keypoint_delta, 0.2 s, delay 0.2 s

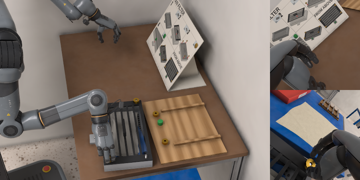R -109 1227 1027, 1 100 0, 19 0 -98, 21, tips 18 28 123, 25 67 125, 6 64 125, -14 43 56. L -138 1153 1681, -2 100 1, -99 -2 -11, 46, tips 17 -16 124, 26 -78 125, 6 -78 125, -15 -78 121. Base. Camera 1307, -1 66 75, 100 1 0

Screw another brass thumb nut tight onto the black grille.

R502498500459501484539500518t499493500i500504500m500507500r500498508 L500499499496501500505501501t500501500i500500500m500499499r500500500 B500500500
